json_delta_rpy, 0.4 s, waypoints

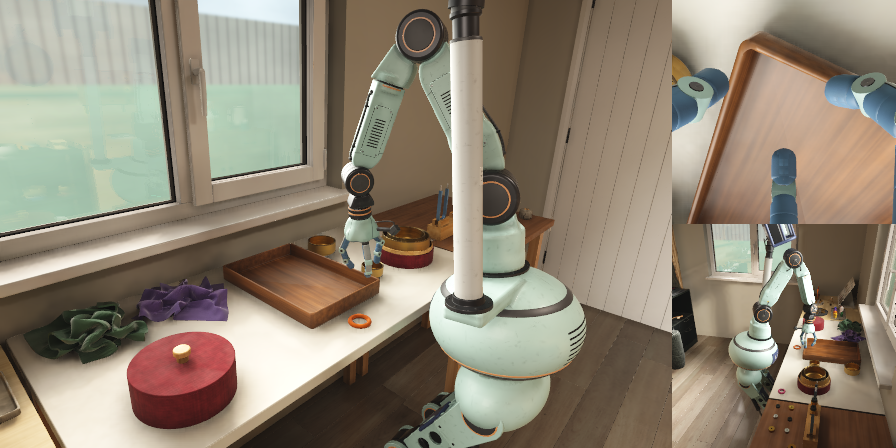R 263 83 97, -1 -16 -99, 13 98 -16, 63, tips 0 -45 147, 32 18 147, -32 18 147. Base. Camera -409 924 586, 64 -69 -33, -73 -69 2

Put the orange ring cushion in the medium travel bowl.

{"arm": {"position": {"x": -52.2, "y": 87.8, "z": -12.6}, "rotation": {"roll": -2.0, "pitch": 0.5, "yaw": 15.5}, "grip": 0.26, "thumb": {"thumb_x": 0.0, "thumb_y": 20.9, "thumb_z": 0.0}, "index": {"index_x": -9.4, "index_y": -5.5, "index_z": 0.0}, "middle": {"middle_x": 9.2, "middle_y": -5.5, "middle_z": 0.0}}}
